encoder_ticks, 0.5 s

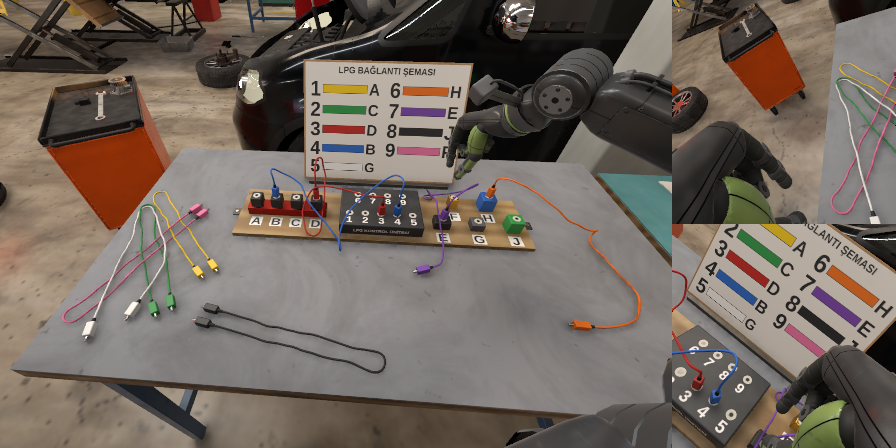R joints 104 80 -93 106 80 -64 42, 493 -389 1038, 4 18 -98, 99 -17 1, 11, tips 15 29 125, 15 65 125, 6 44 74, -10 40 66, -22 39 59. L joints 106 81 -96 106 80 -64 41, 492 395 1037, 3 -16 -99, -98 -18 0, 12, tips 15 -28 124, 15 -66 126, 6 -43 74, -10 -40 66, -21 -39 60. Torso joints 404. Base. Head -18 45. Camera 99 -25 1375, 67 -21 -71, -30 -95 0
3226,2963,989,3253,2954,1324,2520,11,15,29,125,15,65,125,6,44,74,-10,40,66,-22,39,59,3255,2965,957,3250,2953,1320,2518,12,15,-28,124,15,-66,126,6,-43,74,-10,-40,66,-21,-39,60,404,0,0,2048,1846,2563

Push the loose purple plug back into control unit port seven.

3116,3080,944,3286,3101,1549,2392,11,15,28,125,15,65,125,6,44,74,-10,41,66,-21,39,60,3255,2965,957,3250,2953,1320,2518,12,15,-28,124,15,-66,126,6,-43,74,-10,-40,66,-21,-39,60,404,0,0,2048,1847,2563
